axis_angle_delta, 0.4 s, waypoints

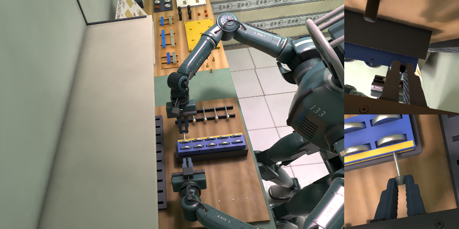R 527 -82 87, 1 34 -94, 100 -1 0, 13. L 529 64 87, -1 -94 -34, 100 -1 -1, 8. Base. Camera 522 566 969, 4 -64 -77, -99 7 -11

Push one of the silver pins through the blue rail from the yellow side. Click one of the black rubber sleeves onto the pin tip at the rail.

right position: 0.0 2.8 0.0; rotation: -0.70 0.24 0.67 0.7; gripper: 0.1
left position: 0.0 0.0 0.0; gripper: 0.6
base: 0.0 0.0 0.0
